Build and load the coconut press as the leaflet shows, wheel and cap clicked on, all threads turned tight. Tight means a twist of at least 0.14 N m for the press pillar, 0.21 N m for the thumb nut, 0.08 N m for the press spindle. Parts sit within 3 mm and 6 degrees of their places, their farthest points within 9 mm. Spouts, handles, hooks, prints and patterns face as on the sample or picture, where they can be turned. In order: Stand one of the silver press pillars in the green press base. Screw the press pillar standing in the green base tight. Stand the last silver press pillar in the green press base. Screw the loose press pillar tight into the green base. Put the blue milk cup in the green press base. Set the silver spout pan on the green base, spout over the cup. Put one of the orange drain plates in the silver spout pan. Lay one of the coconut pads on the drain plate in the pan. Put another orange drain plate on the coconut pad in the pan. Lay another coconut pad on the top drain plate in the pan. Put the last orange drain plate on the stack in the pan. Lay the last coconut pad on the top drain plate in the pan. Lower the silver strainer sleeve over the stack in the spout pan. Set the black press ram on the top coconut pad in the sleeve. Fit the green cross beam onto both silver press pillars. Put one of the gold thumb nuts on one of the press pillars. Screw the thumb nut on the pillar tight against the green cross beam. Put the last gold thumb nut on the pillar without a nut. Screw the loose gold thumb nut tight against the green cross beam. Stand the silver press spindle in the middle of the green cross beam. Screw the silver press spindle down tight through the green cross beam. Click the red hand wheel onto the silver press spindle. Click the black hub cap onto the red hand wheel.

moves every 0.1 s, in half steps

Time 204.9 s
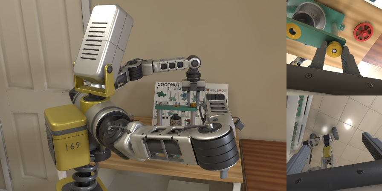C518 R552631459500600500538500407110e536575388 L558627595500600500598500480030e486578590

L500498496500612500500
L500498496500612500500
L500498496499612502500e502502496
L499498497499604502500
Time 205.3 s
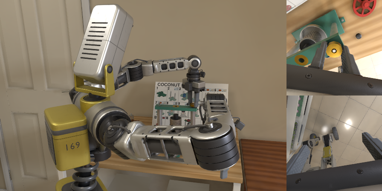C518 R552631459500600500538500407110e536575388 L558627595500600500551500414030e486579589

L499498497500566500500
hold
hold
hold
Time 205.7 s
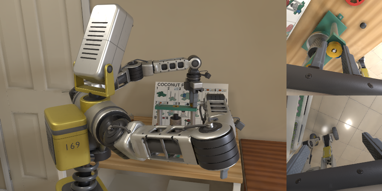C518 R552631459500600500538500407110e536575388 L558627595500600500524500403030e486579589

L499498497500498500511
L499500497500490500500
L498500499500452500500
L500500500500412500500e498494499
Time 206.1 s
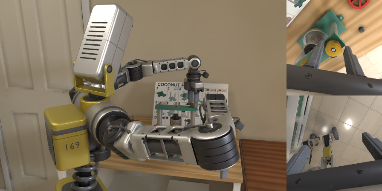C518 R552631459500600500538500407110e536575388 L558627594500600499547500412041e486579590

L500500500500392500500
L500500500500390500500
L500502500500390500500e496494500
L500500500498390499500
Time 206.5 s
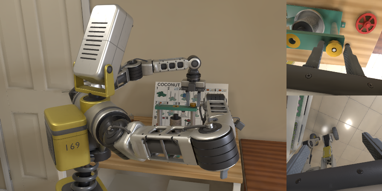C518 R552631459500600500538500407110e536575388 L558627594500600500597500475041e486578590

L500498500498390499500
L499500502500390500500
L499500502500388500500e500492500
L500500500500388500500
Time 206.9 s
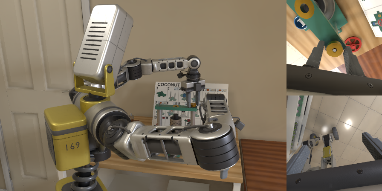C518 R552631459500600500538500407110e536575388 L558627595501600500583499555041e485577590

L500500500500390500500
L500502500498390499500e501492498
L500500500498390499500
L500498500500390500500
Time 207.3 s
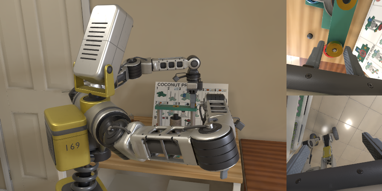C518 R552631459500600500538500407110e536575388 L558627594501600500516499599041e485575590

L500500500500390500500
L500500500500390500500e502490495
L500500500498390499500
L500498500498390499500
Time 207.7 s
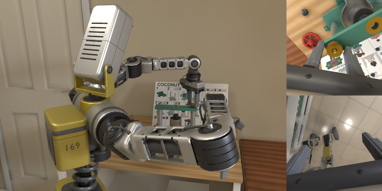C518 R552631459500600500538500407110e536575388 L558627594501600501438500578041e485574589

L500500500500390500500e504494495
L501500498500390500500
L500500500500390500500
L499500502500388500500e502492495
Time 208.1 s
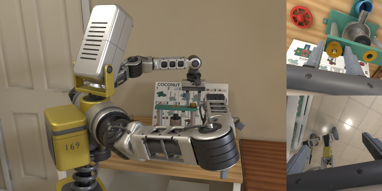C518 R552631459500600500538500407110e536575388 L558627594499600501400499507041e486573588

L500500500500388500500
L501500498498390499500
L498502499498390499500e499492497
L499500502500398500479
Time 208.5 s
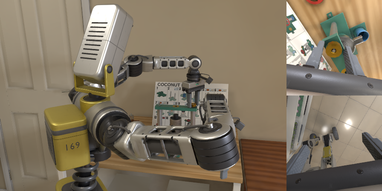C518 R552632459500600500538500407110e536575388 L558627595499600500428499431041e486572587

L500498500500436500500
L501500498500482500500
L499500497500540500500
L499500497500588500500
